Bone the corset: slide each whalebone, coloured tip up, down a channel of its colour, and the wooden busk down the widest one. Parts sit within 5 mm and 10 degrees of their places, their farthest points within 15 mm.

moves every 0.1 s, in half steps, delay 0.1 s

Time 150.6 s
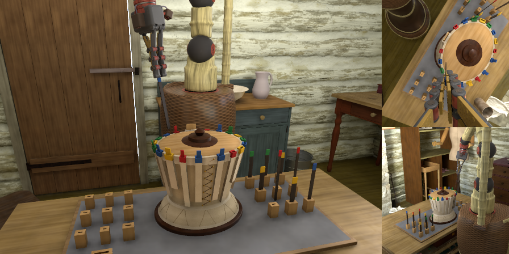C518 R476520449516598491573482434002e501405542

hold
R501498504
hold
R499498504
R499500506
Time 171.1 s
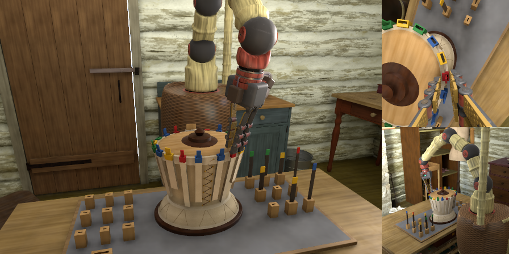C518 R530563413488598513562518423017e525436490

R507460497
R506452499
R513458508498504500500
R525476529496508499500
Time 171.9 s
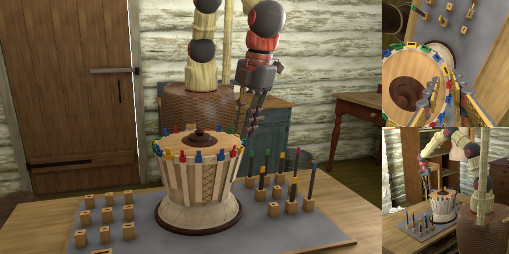C518 R539554421489599510555514418022e528427500

R574510588493524495500
R567532581493524495500
R555562567493524493500
R538588547493524493500
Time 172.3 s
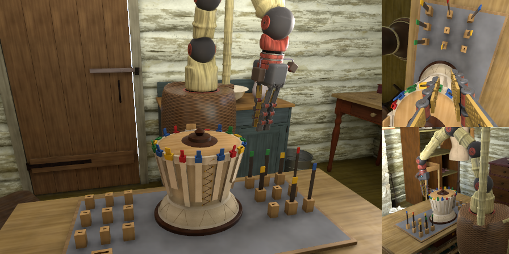C518 R555558439493600505541508409022e533422512

R522602534493524493500
R516604527495520493500
R511586520495516493500
R504560511
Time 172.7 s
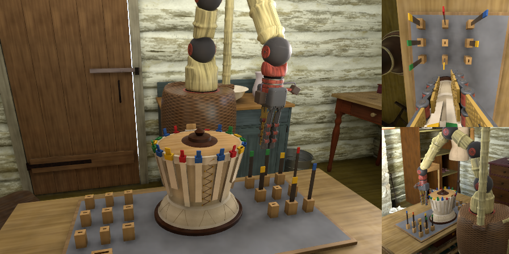C518 R562577447498600501526502403022e538428508

R499532504
hold
hold
hold
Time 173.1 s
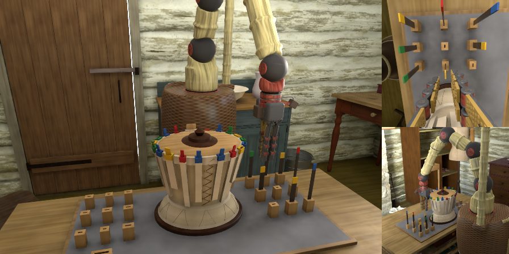C518 R563587448500600500523500403022e539432505

R498498502
hold
R498498500
hold
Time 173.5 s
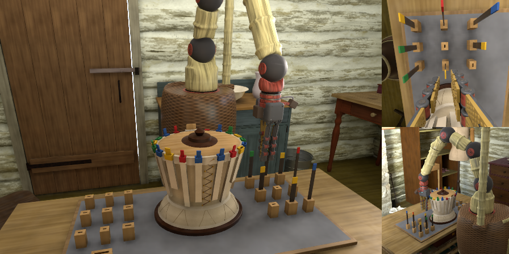C518 R563587448500600500523500403022e539432505

hold
hold
R498506502500502500491
R498516502
R498528502
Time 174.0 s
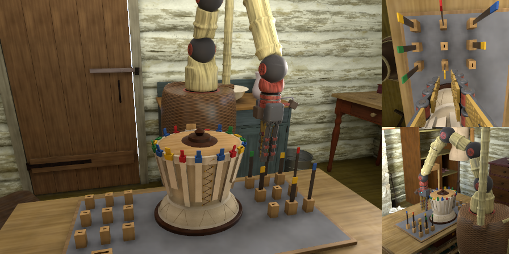C518 R562588448500600500522500402022e540434504

R498536502
R498534502
R498526502
R498514502498500500484
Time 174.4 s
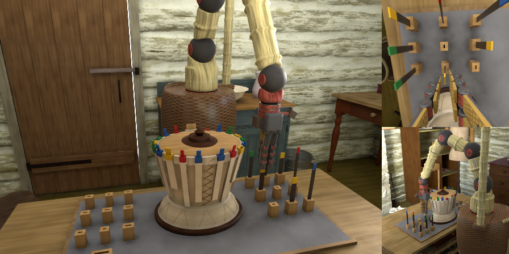C518 R563595448500600500522500402013e541437501

R497506504
hold
hold
hold
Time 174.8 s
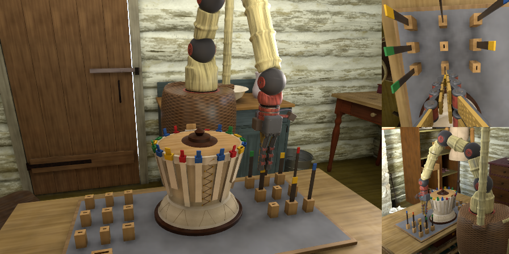C518 R562597448500600500522500402002e542439500

hold
R498496502
R498490502
R498476502
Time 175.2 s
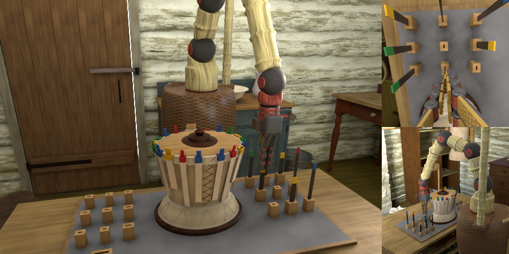C518 R562597448500600500522500402002e542439500

R498460502
R498446500
R498434502
R494418501500496500500
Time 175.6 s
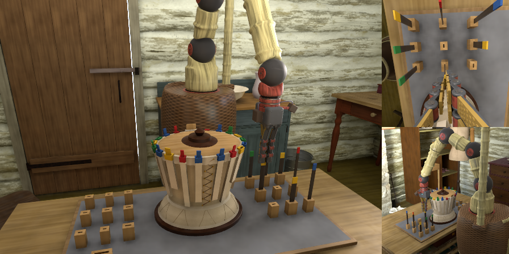C518 R562588448500600499522499402002e540434503

R488400500502488498500
R480390497503480496500
R472388497501472496500
R467386494501468496500
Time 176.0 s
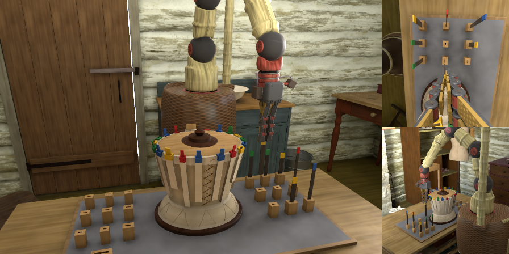C518 R560568447502600499532499405002e535423513

R466386496501468496500
R467386494501468494500
R467388494501466494500
R461390493499466496500
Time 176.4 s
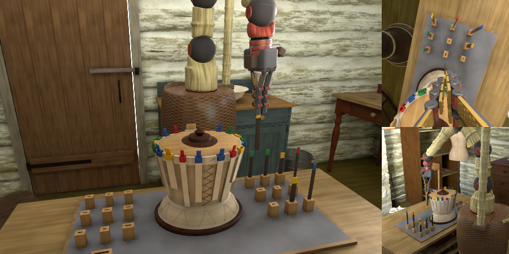C518 R553545447506600500553497415002e527413525

R451396491499466496500
R431412488499466496500
R409434484499464496500
R394458481497466495500
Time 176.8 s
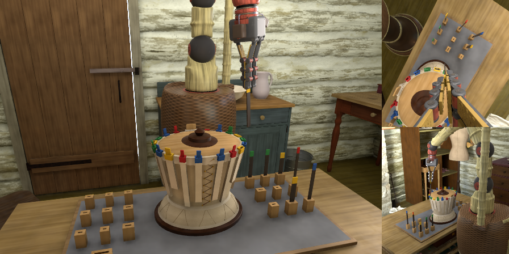C518 R542526445509600500572493431002e520407535

R388474480497468495500
R386482480497470495500
R386484480496470497500
R386488480496468497500
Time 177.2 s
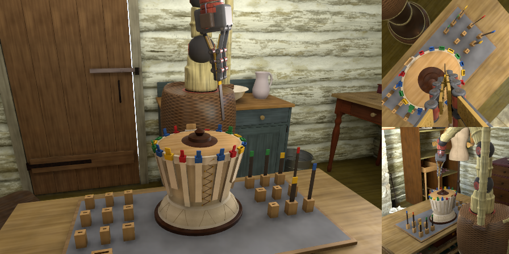C518 R516520440514599500587488451002e511407534

R385492482494468497500
R387500482494470497500
R387506482494470497500
R389512483494470497500
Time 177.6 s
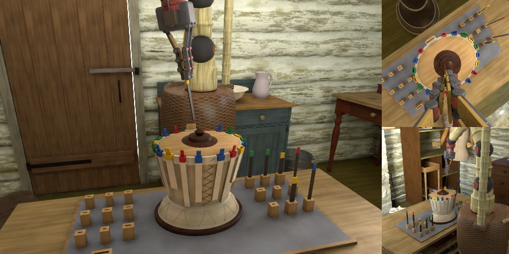C518 R495520436517598500594484470002e505408530

R394518481494470497500
R407526486494474497500
R427532489494478499500
R458534495496486499500
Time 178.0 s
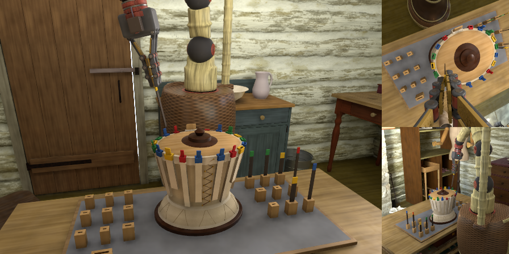C518 R473525432521598501597479490002e495413521

R488530500
R503518505
hold
hold
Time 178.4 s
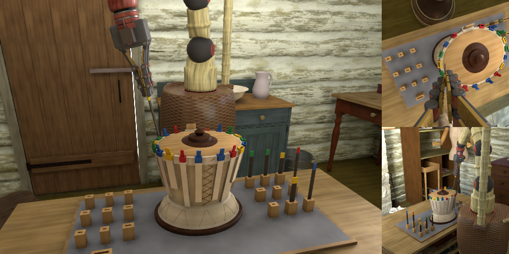C518 R470530431521598501598479494002e492416518

hold
hold
hold
R504496503
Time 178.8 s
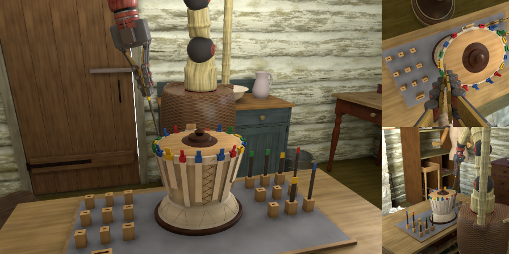C518 R470530431521598501598479494002e492416518

hold
hold
hold
hold
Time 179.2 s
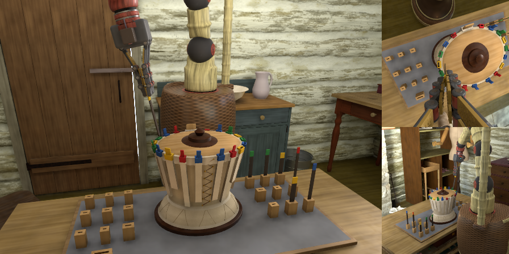C518 R470530431521598501598479494002e492416518

hold
R499498504
R495502505
R493504505
R493504505
R493502503
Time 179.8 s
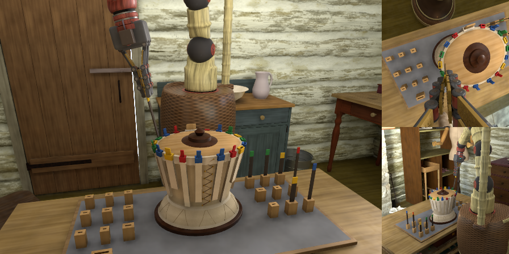C518 R469531431521598501598479494002e491417517

R493502505
R493502505
R493504505
R493504505498500502500
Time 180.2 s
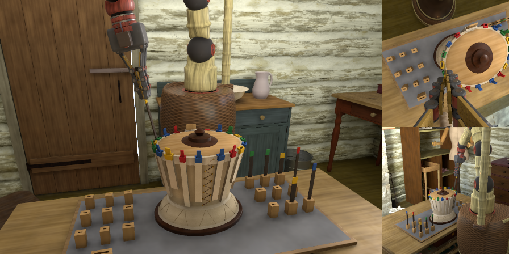C518 R468532431521598501598479494002e490417517

R493504505
R495504505
R495504503
R499506504
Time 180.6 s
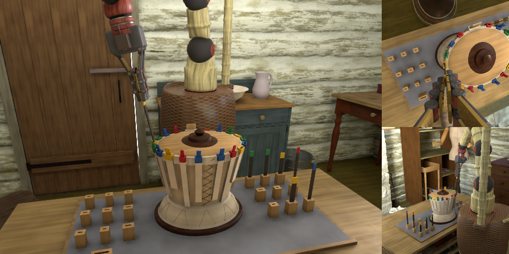C518 R466534432520598500598480494002e490418517

R501506504
R503508505
R504506503
R504506503
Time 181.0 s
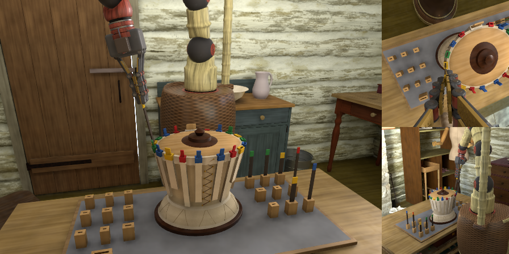C518 R466536432520598500598480494002e489418516

R504506503
R503504505
hold
hold
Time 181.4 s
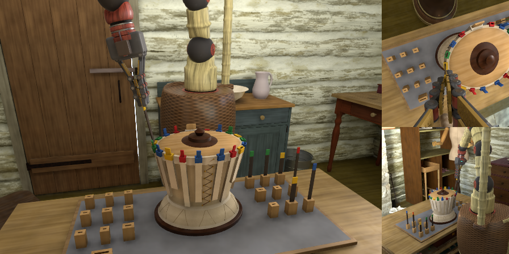C518 R466538432520598500598480494002e489419515

R504512503
R508528503
R511550504
R515566505
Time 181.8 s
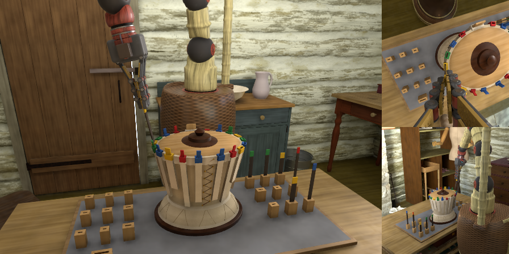C518 R467540432520598500598480494002e489420515

R517576505
R519578505
R517566505
R513552504
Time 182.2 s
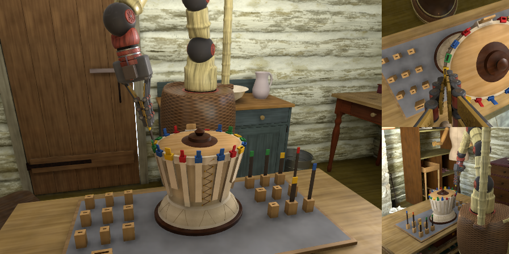C518 R470555432520598500598480494002e488425509

R509532506
R505516505
R503506505
R503504505
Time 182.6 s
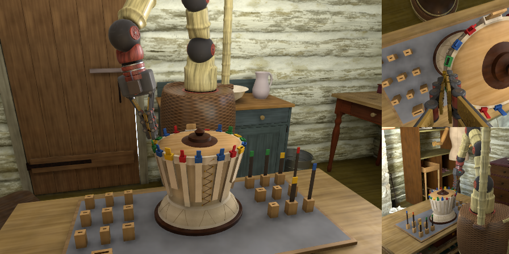C518 R472563432520598500598480494002e488427507

R504504503
R502504502
hold
R503504505500500500500
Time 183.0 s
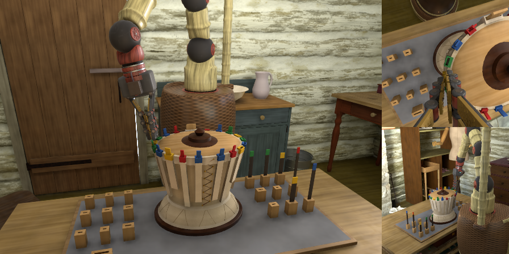C518 R472563432520598500598480494002e488428506

hold
R503504505
R503504505500500500511
R501502504
R501500504
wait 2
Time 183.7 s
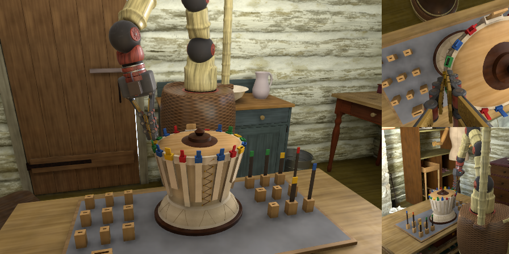C518 R472563432520598501598480494006e488428506

hold
R499490504500500500505
R497480504
R496468501
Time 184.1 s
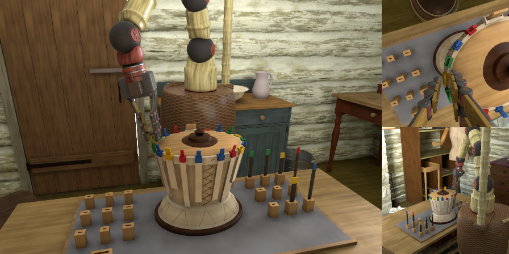C518 R472563432520598501598480494022e488427507

R493456503
R497452506500502500500
R514462511502508502500
R539474519504516503500
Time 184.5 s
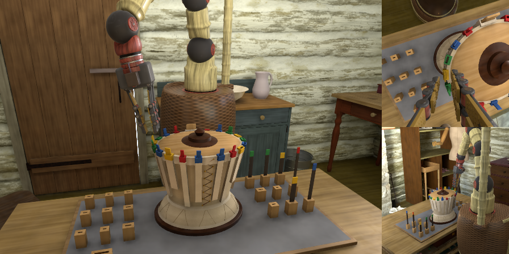C518 R471556432520598500598480494022e488425509

R569480533505524505500
R588474540505532505500
R600474546505536505500
R601476548505538505500
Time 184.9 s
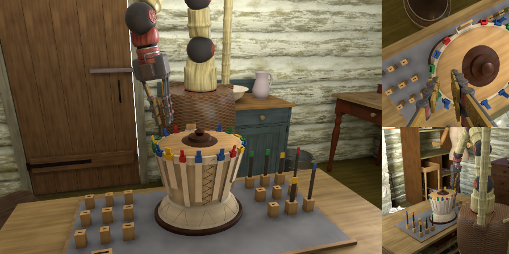C518 R483551437517599500596483477022e496418516

R599486548507538505500
R600494546507538505500
R602502546505538505500
R602506546503536505500
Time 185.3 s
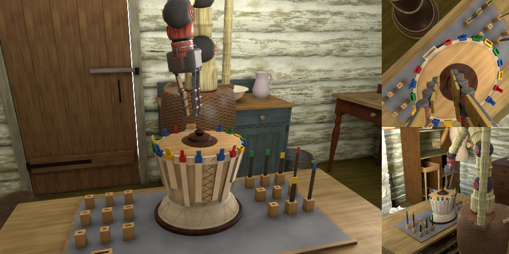C518 R504549447512599500587489451022e507413526

R601510548504536503500
R601512548504538503500
R600516546503538505500
R598522546503538505500
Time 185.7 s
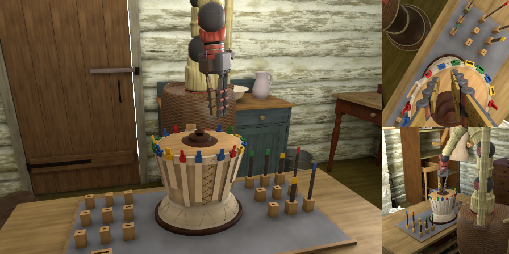C518 R525551456508600500571494430022e515410532

R590536542503538505500
R579550536504538503500
R567568532502538502500
R560580529501538504500
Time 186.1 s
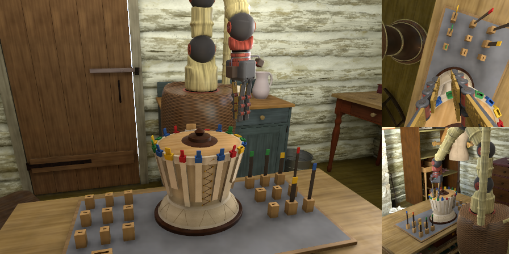C518 R546560465503600500547499412022e526413529

R552586527501536504500
R543580522500532502500
R526562515500520500500
R509540508498510500500
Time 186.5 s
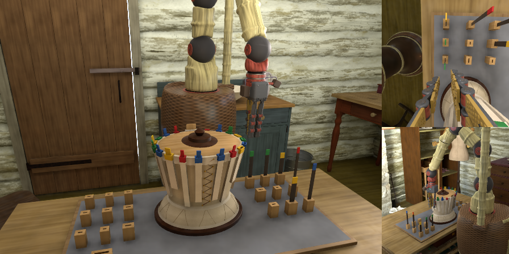C518 R556576469500600500526500404022e533419522

R500518502
R496504501
hold
hold
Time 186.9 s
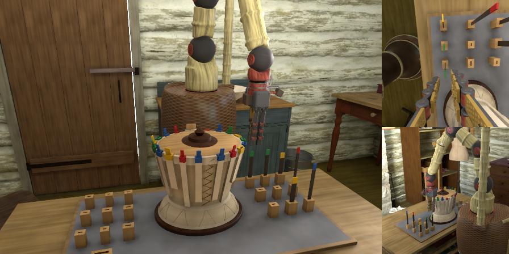C518 R558582470499600500522500402022e536423519

hold
hold
R498498500
R496498499
hold
